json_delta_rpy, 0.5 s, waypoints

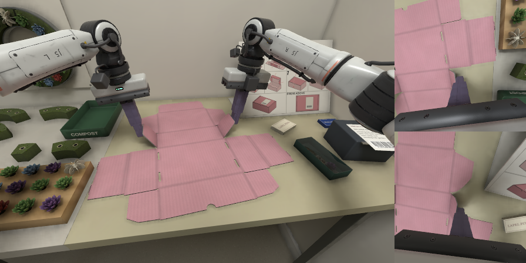R 602 -223 53, 0 11 -99, 5 -99 -11, 0. L 588 90 52, 0 -11 -99, -5 99 -11, 0. Base. Head -10 37. Camera 155 -15 362, 79 -14 -60, -17 -98 0

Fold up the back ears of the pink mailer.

{"right": {"position": {"x": -3.0, "y": 69.7, "z": -14.3}, "rotation": {"roll": 12.7, "pitch": 0.4, "yaw": 0.0}}, "left": {"position": {"x": 2.7, "y": -70.2, "z": -13.6}, "rotation": {"roll": -12.7, "pitch": -0.6, "yaw": 0.1}}, "head": {"pan": 0.1, "tilt": 0.0}}
